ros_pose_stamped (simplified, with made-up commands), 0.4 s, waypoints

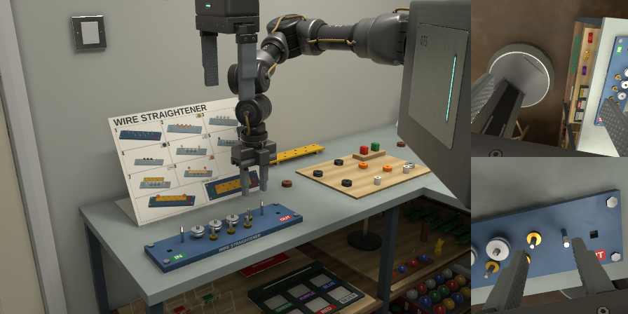R 437 -315 95, 0 0 -100, -79 -62 0, 46. L 457 107 442, 0 -1 -100, 50 -87 0, 110. Base. Camera 396 734 554, 8 -94 -33, -100 -7 -3
right_pose: {position: {x: 0.4371, y: -0.3145, z: 0.0952}, orientation: {x: -0.900, y: 0.436, z: -0.001, w: 0.002}}
right_gripper: {position: 0.0461}
left_pose: {position: {x: 0.4571, y: 0.1068, z: 0.4424}, orientation: {x: 0.966, y: 0.257, z: -0.001, w: 0.003}}
left_gripper: {position: 0.1100}
base: {forward: 0.0000, left: 0.0000, turn_left: 0.000}

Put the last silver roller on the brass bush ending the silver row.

right_pose: {position: {x: 0.3212, y: -0.4217, z: 0.0952}, orientation: {x: -0.900, y: 0.437, z: 0.000, w: 0.000}}
left_pose: {position: {x: 0.4568, y: 0.1068, z: 0.4426}, orientation: {x: 0.966, y: 0.257, z: 0.000, w: 0.002}}
